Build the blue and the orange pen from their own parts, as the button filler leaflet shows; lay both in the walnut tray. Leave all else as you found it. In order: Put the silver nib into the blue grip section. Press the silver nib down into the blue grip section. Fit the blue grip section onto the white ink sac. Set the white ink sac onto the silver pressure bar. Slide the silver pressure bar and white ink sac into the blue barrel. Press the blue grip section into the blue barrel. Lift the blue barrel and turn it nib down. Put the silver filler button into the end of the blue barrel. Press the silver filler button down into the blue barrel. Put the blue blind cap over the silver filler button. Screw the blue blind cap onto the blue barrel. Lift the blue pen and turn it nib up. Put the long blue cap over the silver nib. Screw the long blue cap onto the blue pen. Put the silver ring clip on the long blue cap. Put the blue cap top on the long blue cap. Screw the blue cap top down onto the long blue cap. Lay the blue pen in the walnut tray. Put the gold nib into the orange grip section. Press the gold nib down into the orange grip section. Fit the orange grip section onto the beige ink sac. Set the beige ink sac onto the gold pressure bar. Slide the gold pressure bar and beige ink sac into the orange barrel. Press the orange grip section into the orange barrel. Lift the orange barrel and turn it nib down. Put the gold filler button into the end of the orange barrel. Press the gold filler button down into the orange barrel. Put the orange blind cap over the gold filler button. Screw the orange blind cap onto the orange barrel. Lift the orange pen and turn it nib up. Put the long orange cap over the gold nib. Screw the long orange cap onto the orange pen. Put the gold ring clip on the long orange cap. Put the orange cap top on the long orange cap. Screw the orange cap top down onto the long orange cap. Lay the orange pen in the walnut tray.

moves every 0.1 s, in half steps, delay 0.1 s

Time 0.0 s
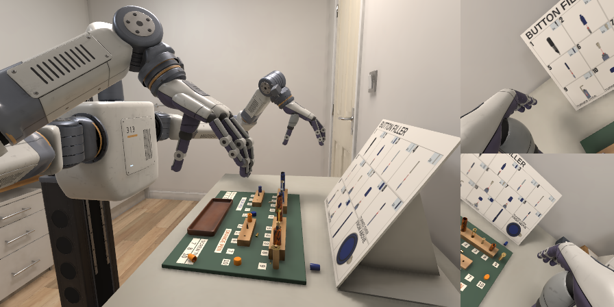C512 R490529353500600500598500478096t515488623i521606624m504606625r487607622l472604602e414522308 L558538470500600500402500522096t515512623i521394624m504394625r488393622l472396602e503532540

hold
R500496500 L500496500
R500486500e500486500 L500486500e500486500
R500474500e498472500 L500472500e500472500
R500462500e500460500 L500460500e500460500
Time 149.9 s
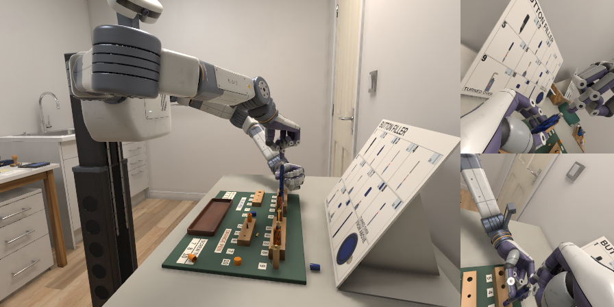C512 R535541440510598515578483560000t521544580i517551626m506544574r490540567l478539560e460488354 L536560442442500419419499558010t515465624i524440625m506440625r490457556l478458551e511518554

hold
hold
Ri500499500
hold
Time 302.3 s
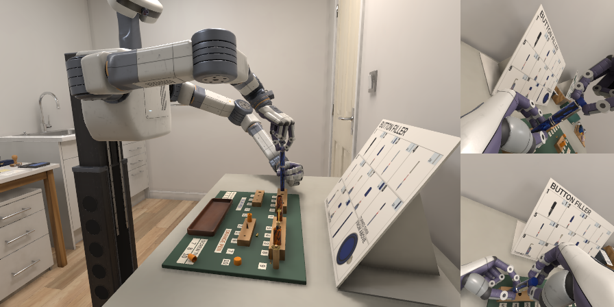C512 R539540460502600500580499439009t513533625i524558626m506556625r490543556l478542551e490481396 L540563461442500419419500558009t516464625i523441626m507441625r490457556l478459551e508515563

Rt500495500i500507500m500507500r500500501l500500501
R500500500500500500500t501495500i500506500m500508500r500500503l500499504
Rt501498500i500503500m500505501r500497505l501497504
Rr500498506l501499504
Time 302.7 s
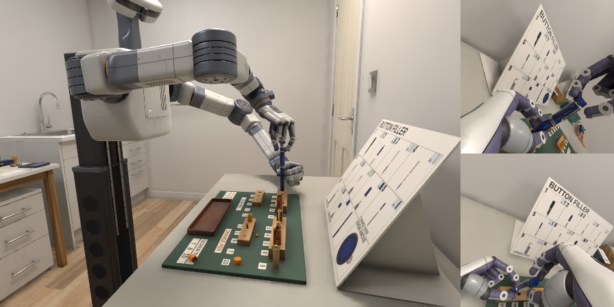C512 R539540460502600499579498439021t514528625i524565626m506563625r490542558l478541553e491481397 L540563461442500419419500558009t516464625i523441626m507441625r490457556l478459551e508515563

R500500500500486500500t501501500m501500500r500499503
R500500500500446502500r500500502l500500502e483486453
R500500498500408502500r500500502l500500502
R498500498500392500500e459492409
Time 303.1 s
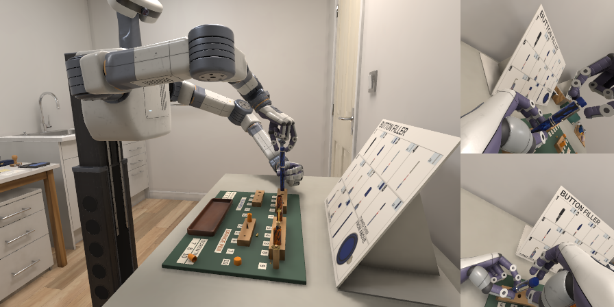C512 R539540460501600499592499461021t515529625i524565626m506564625r490540562l478540556e489479394 L540563461442500419419500558009t516464625i523441626m507441625r490457556l478459551e508515563

R498500498500392500500r500500502l500500502
R500498500500396500500r500500502
R500500500500406500500r500500502e468488453
R502498500502436498500l501500501
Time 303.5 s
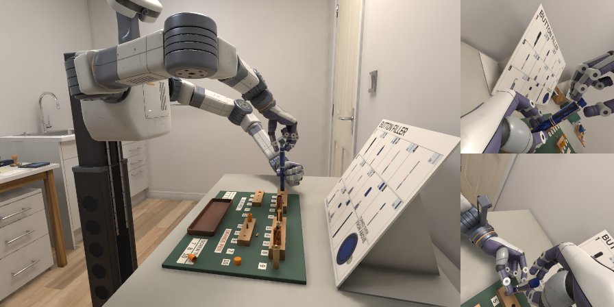C512 R539540460501600499594500535021t515529625i524565626m507564625r490540565l478540559e481479377 L540563461442500419419500558009t516464625i523441626m507441625r490457556l478459551e508515563

R502496500502472498500r500500501
hold
hold
R500504498500486500500l500499500
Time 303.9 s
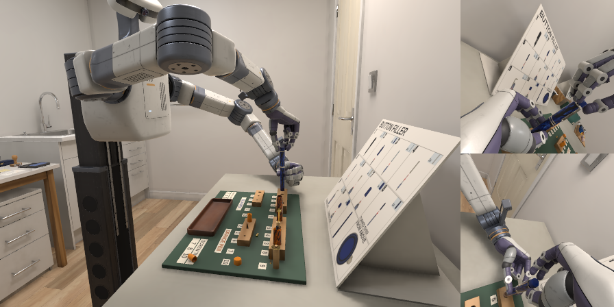C512 R539540460502600500584499554021t515529625i524565626m507564625r490540566l479540559e479477374 L540563461442500419419500558009t516464625i523441626m507441625r490457556l478459551e508515563

R498504498502468500500e493498491
R498504498502450500500 Lt502478491
R500500498500438500500
R500500500498430500500e506528503
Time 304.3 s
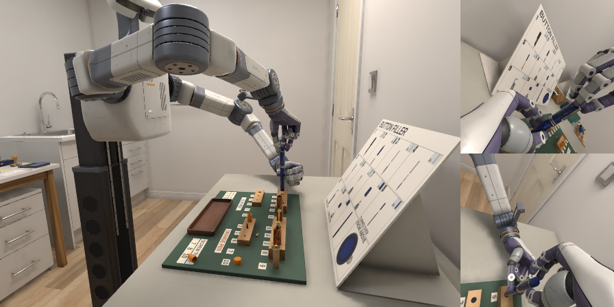C512 R538540459501600501563499578021t515529625i524565626m507564625r490540566l479539559e478479372 L540563461442500419419500558009t515465625i523441626m507441625r490457556l478459551e508515563

R502500500498426500500e510534512
R500502502500424500500
R500502500500418500500
R500498500498408498500e533532553
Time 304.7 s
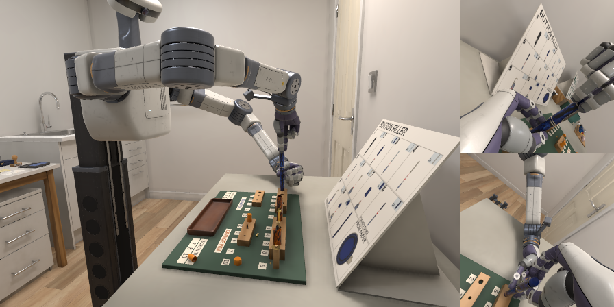C512 R539541459501600501521499598021t515529625i524565626m507564625r490540566l479539559e480485375 L540563461442500419419500558009t515465625i523441625m507441625r490457556l478459551e508515563

R500500500498400498500
R500500502498398500500
R500500502498396500500e545502606
R500500502498396500500
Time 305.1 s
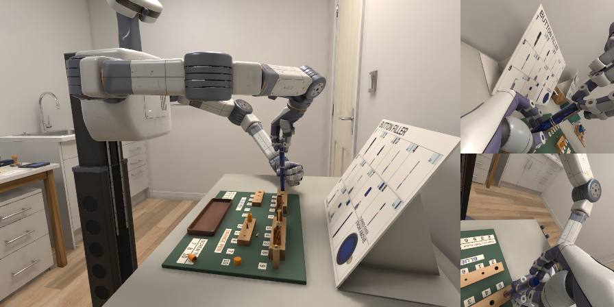C512 R539540459501600501443500582021t515529625i524565626m507564625r490540566l479539559e490491394 L540563461442500419419500558009t515465625i523441625m507441625r490457556l478459551e508515563

R500500500498414498500
R500500500498456500500
R500500498496486499500
hold
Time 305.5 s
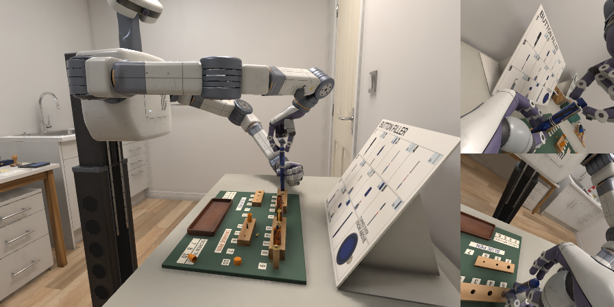C512 R538540460501600501416500554021t515529625i524565626m507564625r490540566l479539559e493490407 L540563461442500419419500558009t515465625i523441625m507441625r490457556l478459551e508515563

Rt500506500i500493500m500495500
R502500500
Ri500493499m500495500
R500500500t500501500i499493499m500495500
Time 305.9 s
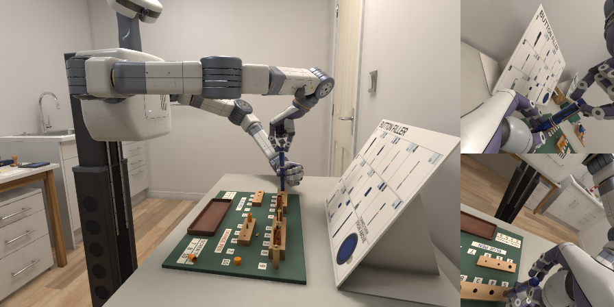C512 R539540459501600500416501554012t515533625i524559626m507560625r490540566l479539559e493490407 L540563461442500419419500558009t515465625i523441625m507441625r490457556l478459551e508515563

Rt501503499i499497499m500499499
Rt501508498i499497499m499498499r500500499l500501499
Rt502514496i499497499m499497498r500500497l501500497
Rt501510497m500497499l501501497
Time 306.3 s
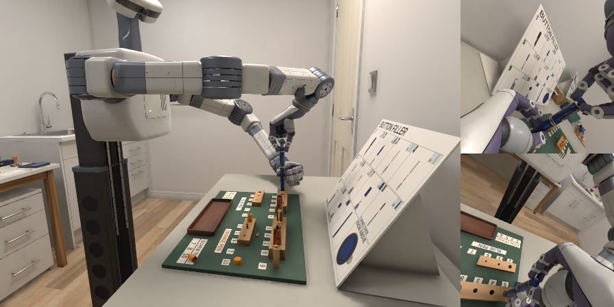C512 R539540459501600500416501554010t515534625i524557626m506559625r490540566l478539559e493490407 L540563461442500419419500558009t515465625i523441625m507441625r490457556l478459551e508515563

R500500500500520500500m500496498r500500497e495494477
R500500500502562500500t500507498i499495498r500500497l500500498
R500500498502596500500t500508498l500500498
R501500496502612500500t501509497m500494497r500500497l500500498e458502385 Lt504478492
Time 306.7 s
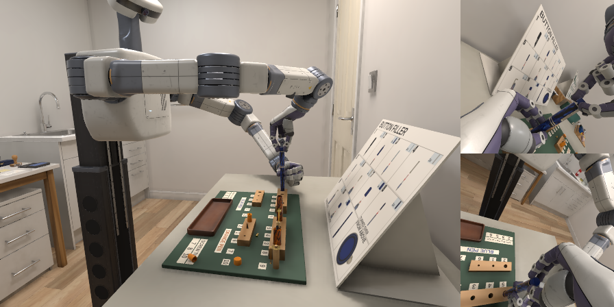C512 R539540460501600500434501576009t514535624i524557625m506560625r490540562l479540556e492490401 L540563461442500419419500558009t515465624i523441625m507441625r490457556l478459551e508515563

R500500498502612498500t503511497r500500497l500501498
R498498500504610499500l500501498e455476409
R498498502504602499500r500501498l500501498e461452432
R500498502504590501500r500501498l500501498
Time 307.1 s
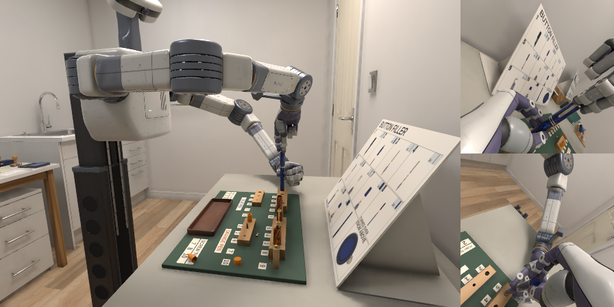C512 R539540459501600500509500600009t514535624i524556625m507560625r490540559l478541553e483488379 L540563461442500419419500558009t516465625i523441625m507441625r490457556l478459551e508515563

R500500500502578500500e481432479
R500502500502574500500
R500498500502570498500r499501499
R498498502502566500500e499474506
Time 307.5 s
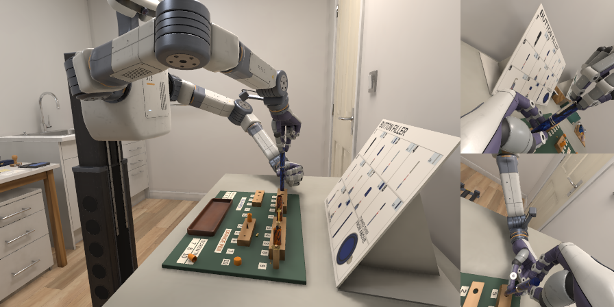C512 R539541459501600500561499579009t514535624i524557625m507560625r490541557l478541551e478475374 L540563461442500419419500558009t516465625i523441625m507441625r490457556l478459551e508515563

R498500502502568502500e506520503
R500502500502582500500m499493497r500502499e515560508
R504500499502596500500
R504500501502606500500
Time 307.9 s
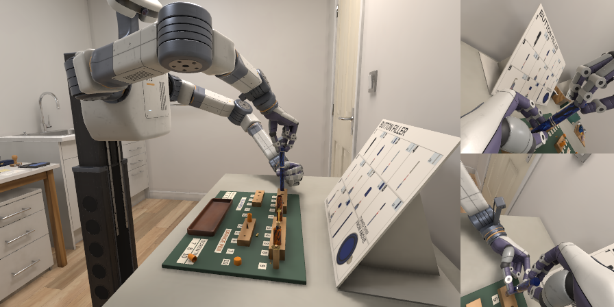C512 R538541459501600501593499536009t514535624i524557625m506560625r490543556l478541551e479476375 L540563460442500419419500558009t516465625i523441625m507441625r490457556l478459551e508515563

R502498502500610500500
R499500504500612500500
R500500502500610502500t503509497m500494498e541504595
R500500500500576502500t501504499i500498499m500498499e526492570
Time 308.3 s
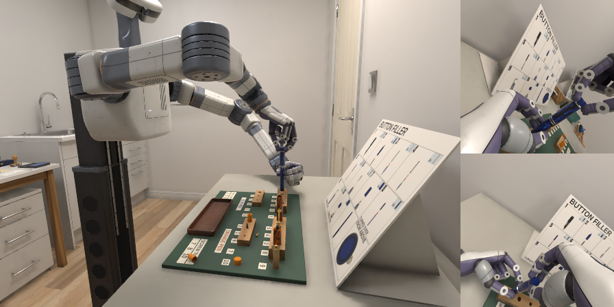C512 R539540460502600502592499460008t514535624i524557625m506560625r490543556l478541551e487480388 L540563461442500419419500558009t516465625i523441625m507441625r490457556l478459551e508515563

R498500500498534502500t500499500i500501500m500501500
R498500498t500497500i500503500m500503500
Rt500495500i500505500m500505500
hold
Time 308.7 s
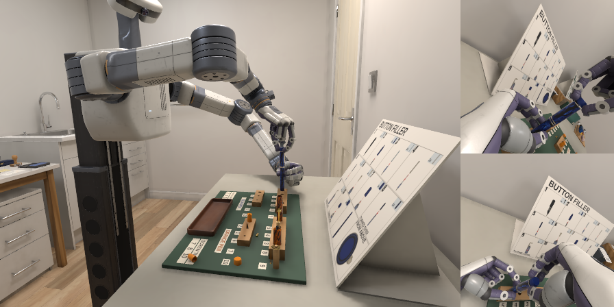C512 R539540459502600500579499439014t514532624i524560625m506563625r490543556l478541551e490479397 L540563460442500419419500558009t516465625i523441625m507441625r490457556l478459551e508515563

Ri500504500m500501500r500499501l500500501
Rt501499500r500498504
R500500500500496500500r500499503l501498505 Lt502477491i499512495
R500500500500464500500r500498506l500499503
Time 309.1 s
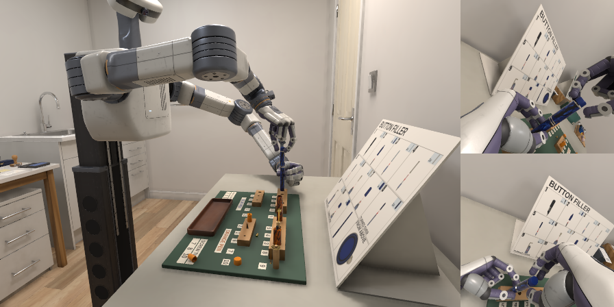C512 R539540459501600500579499439019t514530624i524564625m506564625r490542558l478541552e491479397 L540563461442500419419500558009t516465625i523441625m507441625r490457556l478459551e508515563

R500500500500420500500r500499504l501497504e474492432
R500500498500394500500l501498503
R498500498500390498500r500500502l501499503e456494413
R498500498498394498500r500500502
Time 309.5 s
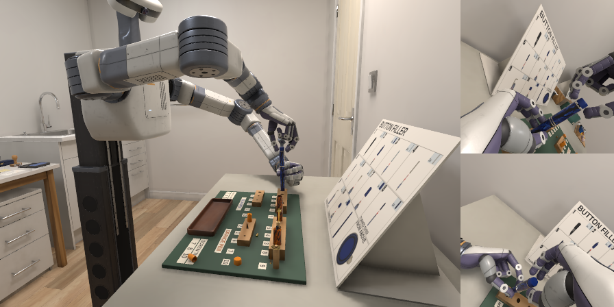C512 R539541459501600500600499501019t514530624i524564625m506564625r490540563l479538557e484478382 L540563461442500419419500558009t515465625i525442625m507441625r490457556l478459551e508515563

R500498500498402498500r500500502e464492442
R502498502500422500500r500500502l500500501e477488466
R502498500502456500500
Rl500501501
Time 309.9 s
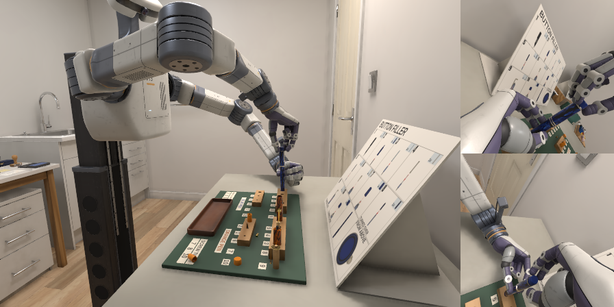C512 R539540459501600500585499553019t514530624i524564625m506564625r490540565l479538559e479476374 L540563461442500419419500558009t515465625i525442625m507441625r490457556l478459551e508515563

hold
hold
R500500502496486497500
R497500506492468497500e501490504
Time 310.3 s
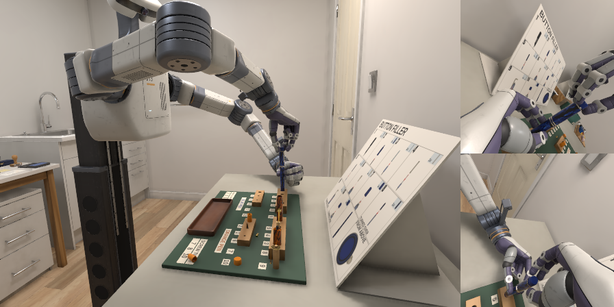C512 R539540460501600500584499554019t514530624i524564625m506564625r490540566l479539559e479476374 L540563461442500419419500558009t515465625i525442625m507441625r490457556l478459551e508515563

R497500506494450499500e500488502
R500500502496438501500
R500500500498430502500e504524501
R500500498498428502500
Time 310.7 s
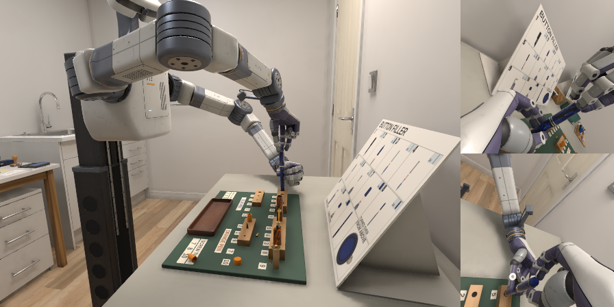C512 R538540460503600497558501582019t514530624i524564625m506564625r490540566l479539559e479475374 L540563461442500419419500558009t515465625i525442625m507441625r490457556l478459551e508515563

R500500500500428502500e514544514
R500502502500422502500 Lt504477491i497511496
R500500502498410502500
R500502500496400501500e537532568
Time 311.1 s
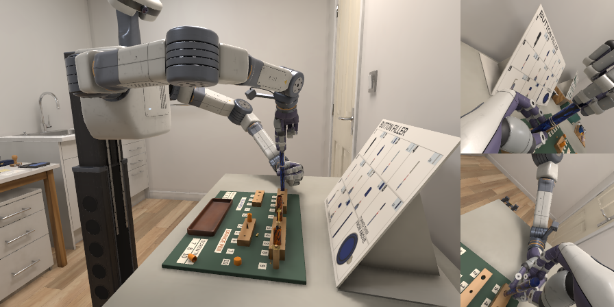C512 R538540460503600497507502600019t514530624i524564625m506564625r490540566l479539559e482484377 L540563461442500419419500558009t515465625i524442625m507441625r490457556l478459551e508515562

R502500500496396501500
R502500502497396504500
R500500502495396503500m500501500e538496613
R500500500496412501500
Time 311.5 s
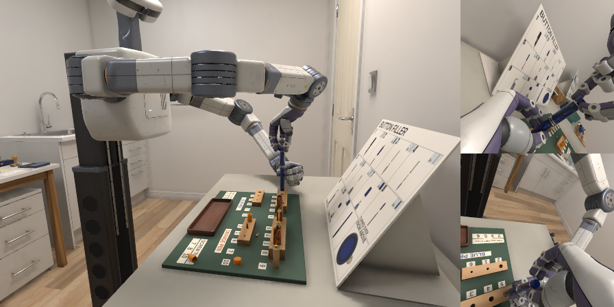C512 R538540460502600498437503578019t515530624i524564625m506564625r490540566l479539559e490490394 L540563461442500419419500558009t516465625i524441625m507441625r490457556l478459551e508515563

R500498500498450500500
hold
R501500496498498500500
R500500498t500505500i500495500m500495500
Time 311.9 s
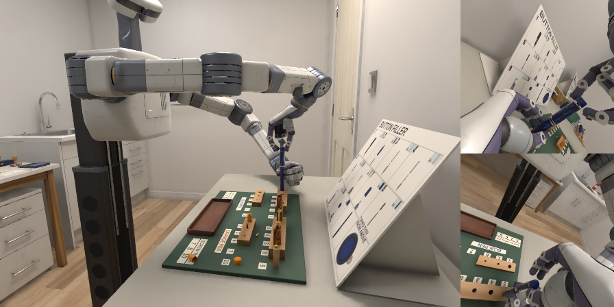C512 R538540460503600498416503554020t515529624i524564625m506565625r490540566l479539559e493489407 L540563461442500419419500558009t516465625i524441625m507441625r490457556l478459551e508515563

hold
Rt500505500i499495500
Rt500499500i499495500m500495500
Ri500495500
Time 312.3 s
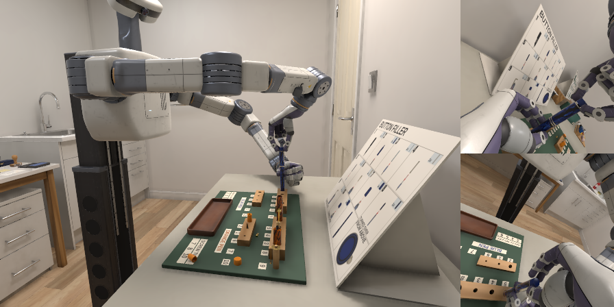C512 R538540460503600498416504554012t515533625i524559625m506560625r490540566l479539559e493489407 L540563461442500419419500558009t515465625i524442625m507441625r490457556l478459551e508515563

Ri500495500m501500500
Ri500495500m500502500
Rt500505499i500499499m500498499
Rt501510497i499498498m500495498r500500498l500500498
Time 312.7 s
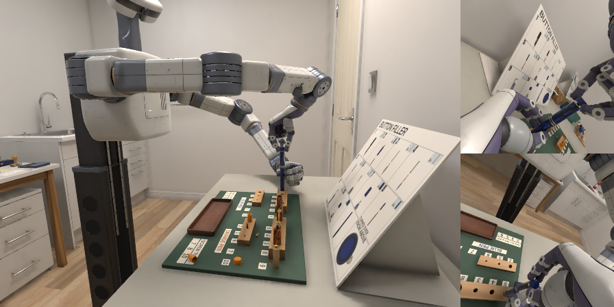C512 R538540460503600497416504554012t515530625i524554626m506559625r490540566l479539559e493488407 L540563461442500419419500558009t516465625i524441625m507441625r490457556l478459551e508515563

Rt501508498i499499499m500496499r500500497
R500500500500516500500t501507498i499498499m500497499l501500497
R500500500500558498500t500507499i499496499m500496499r500500497e483502435
R500500498503594496500t501508498r500500497l501501498
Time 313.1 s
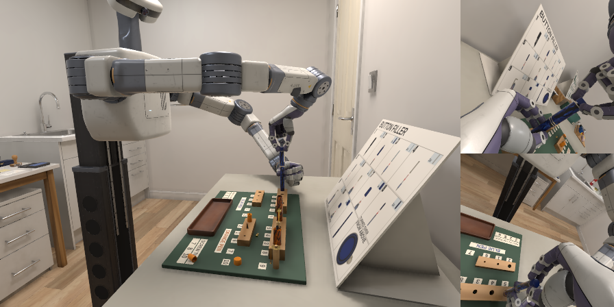C512 R538540461503600497427505568009t515532624i523554625m507558625r490540563l479539557e492489402 L540563461442500419419500558009t516465625i524442625m507441625r490457556l478459551e508515563

R499500496505610497500t501509498m499495498l500500498e462492385
R498500498505610497500t502511497i499496498m499494497r500500497l500500498
R500498500505608497500i499495498l500500498
R500498502505604497500r500501497l500501498e459448431
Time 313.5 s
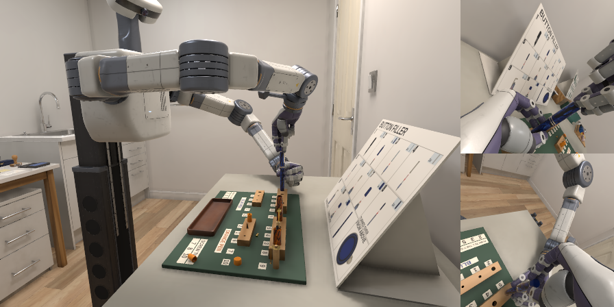C512 R538540460503600496496504600008t514533624i523554625m506557625r490540559l479540554e484486381 L540563461442500419419500558009t516465625i524441625m507441625r490457556l478459551e508515563

R500500502505588497500t502511497l500501498
R500498500505574497500l500501498e479430479
R500500500503568496500t502509497i499497498m500495498r499501498
R500500500502568498500t502508498i499497499m500496499l500501499
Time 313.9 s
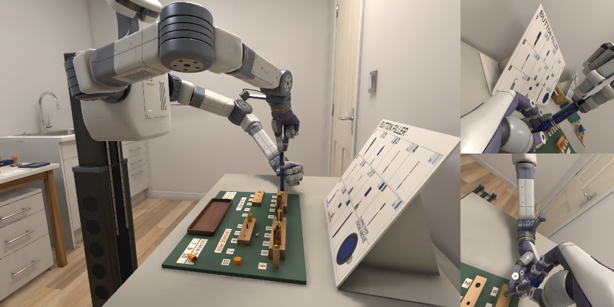C512 R539540460503600497552501585008t514533624i524554625m506557625r490541557l478541552e479472376 L540563461442500419419500558009t516465625i524441625m507441625r490457556l478459551e508515563

R498500502502564498500r500501499e497466508
R498500502502564498500r500501499e504508503
R500500500502574498500t501507498m500495498r500501500e512550502
R502500498502592498500t501508498e522560515
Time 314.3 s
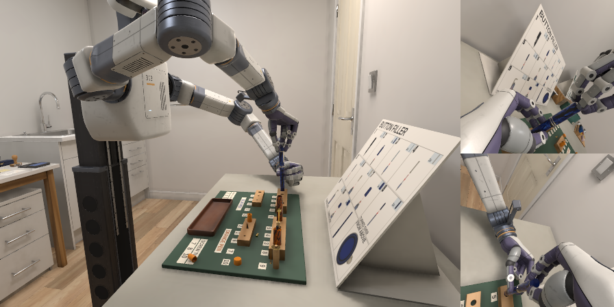C512 R538540460503600497582499558008t515533624i523554625m506558626r490542556l478542551e479468377 L540563461442500419419500558009t515465625i524441625m507441625r490457556l478459551e508515563

R502500500505606497500t501510497i499495498m500494497
R502498502503610496500t502511497m500493497
R501500504503610496500e542506585
R502500502503612496500
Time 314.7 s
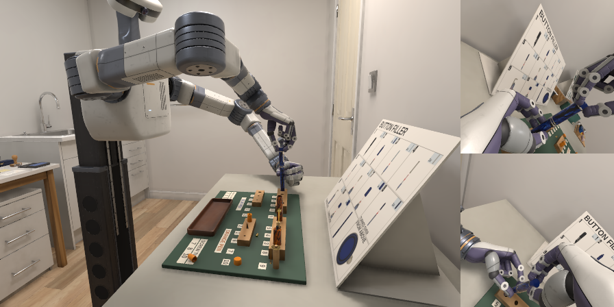C512 R538540460503600498599497487008t514533624i523554625m507557625r490543556l478542551e485477384 L540563461442500419419500558009t516465625i524442625m507441625r490457556l478459551e508515563

R500500500500592498500t501506498i499498499m499496498e530492585
R498500500500550500500t500501500i500499500m500499500
Rt500498500i500502500m500502500
Rt500496500i500504500m500504500
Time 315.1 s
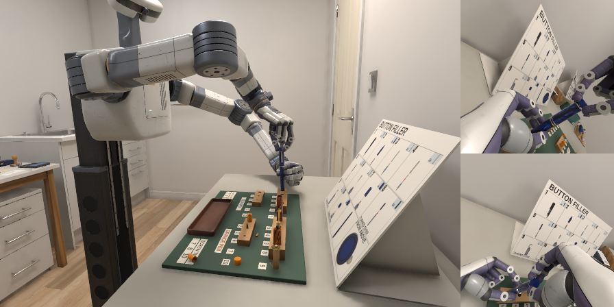C512 R539540460504600498579496439009t514532624i524555625m506558626r490543556l478542551e491477399 L540563461442500419419500558009t516465625i524442625m507441625r490457556l478459551e508515563

Rt500495500i500509500m500506500r500499502l500499501
Rt501497500i500509500m500506500l501498503
Rt501500500i500506500m500503500r500498506l501497504
Ri500502500r500499504l501499505
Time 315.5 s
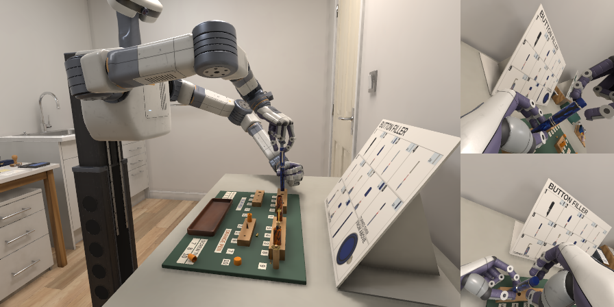C512 R538540460503600498579496439022t515528624i524564625m507565626r490541559l479540554e491477399 L540563461442500419419500558009t516465625i524441625m507441625r490457556l478459551e508515563

R500500500498480502500m500499500
R500500500498438502500r500500502l500499502
R500500498497404504500r500500502l500500502e468490417
R499500496497390504500r500500502
